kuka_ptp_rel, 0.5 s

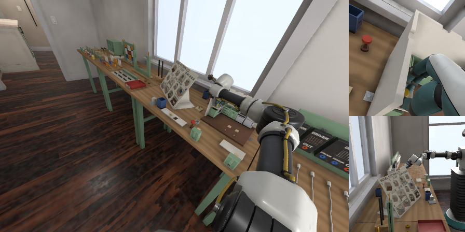R joints 1 95 72 57 -71 93, 390 -802 122, 15 -7 -99, -14 -99 5, 8, tips 14 34 124, 23 56 125, 6 58 125, -10 43 56, -22 42 51. Torso joints 199. Base. Head -45 30. Camera 145 -70 503, 51 -61 -61, -70 -71 13

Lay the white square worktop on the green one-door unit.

PTP_REL {A1 -10.55, A2 6.26, A3 -1.79, A4 8.51, A5 6.05, A6 3.45}
GRIP(0.0)
SET_thumb({thumb_x 0.9, thumb_y 1.0, thumb_z -0.9})
